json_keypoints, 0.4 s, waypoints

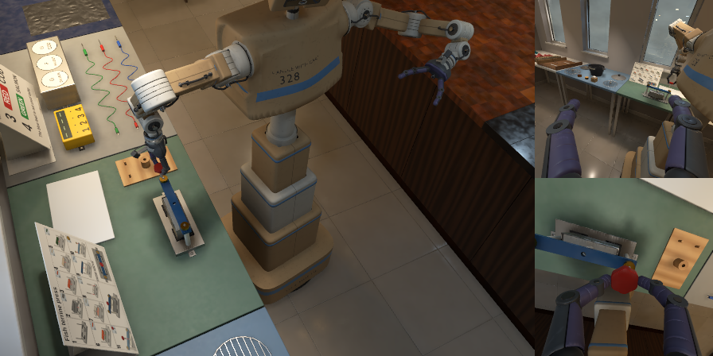R -23 -519 225, -3 0 -100, -100 -6 3, 35, tips 0 -25 146, 0 26 146. L 348 301 449, 17 -97 -14, -96 -20 19, 126, tips 0 75 146, 0 -74 147. Base. Camera 1051 -881 1528, -49 38 -78, 59 81 3
{"right": {"points": [-19.7, -518.4, 345.0, 4.7, -517.3, 224.3, -50.2, -520.6, 225.7], "thumb": [0.0, -25.4, 145.8], "index": [0.0, 26.3, 146.2]}, "left": {"points": [326.6, 417.9, 465.2, 277.4, 286.3, 462.7, 417.8, 315.4, 434.7], "thumb": [0.0, 74.6, 146.0], "index": [0.0, -74.1, 146.5]}, "base": [0.0, 0.0, 0.000]}

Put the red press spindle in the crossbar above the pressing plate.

{"right": {"points": [30.0, -520.8, 338.5, 42.5, -509.9, 218.0, 12.7, -536.8, 219.1], "thumb": [0.0, -8.8, 140.6], "index": [0.0, 1.7, 138.1]}, "left": {"points": [326.3, 417.8, 465.4, 277.1, 286.3, 462.9, 417.5, 315.4, 435.1]}, "base": [-0.3, 0.4, 0.000]}
